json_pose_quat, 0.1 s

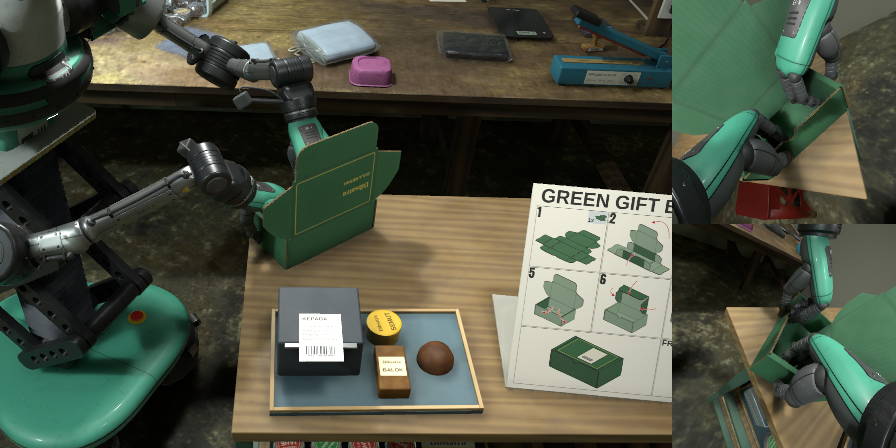R 544 -14 848, 2 3 -100, 46 89 3, 21, tips 15 31 123, 21 67 125, 4 68 125, -12 68 121, -28 65 109. L 559 110 860, -3 3 -100, -78 62 4, 0, tips 16 -41 123, 21 -53 126, 5 -51 124, -12 -48 121, -28 -49 109. Base. Camera 976 -828 1639, -27 72 -64, 92 39 6
{"right": {"position": [0.544, -0.014, 0.848], "rotation": [0.005, 0.236, 0.972, 0.015], "gripper": 0.021, "thumb": [0.015, 0.031, 0.123], "index": [0.021, 0.067, 0.125], "middle": [0.004, 0.068, 0.125], "ring": [-0.012, 0.068, 0.121], "little": [-0.028, 0.065, 0.109]}, "left": {"position": [0.559, 0.110, 0.860], "rotation": [0.008, 0.433, -0.901, -0.020], "gripper": 0.000, "thumb": [0.016, -0.041, 0.123], "index": [0.021, -0.053, 0.126], "middle": [0.005, -0.051, 0.124], "ring": [-0.012, -0.048, 0.121], "little": [-0.028, -0.049, 0.109]}, "base": [0.000, 0.000, 0.000]}

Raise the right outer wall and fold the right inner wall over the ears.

{"right": {"position": [0.545, -0.015, 0.847], "rotation": [0.006, 0.236, 0.971, 0.019], "gripper": 0.006, "thumb": [0.016, 0.044, 0.119], "index": [0.021, 0.058, 0.123], "middle": [0.004, 0.064, 0.124], "ring": [-0.012, 0.066, 0.121]}, "left": {"position": [0.558, 0.110, 0.850], "rotation": [0.009, 0.433, -0.901, -0.021], "thumb": [0.020, -0.073, 0.105], "index": [0.019, -0.032, 0.115], "middle": [0.005, -0.045, 0.121], "ring": [-0.012, -0.045, 0.119]}}
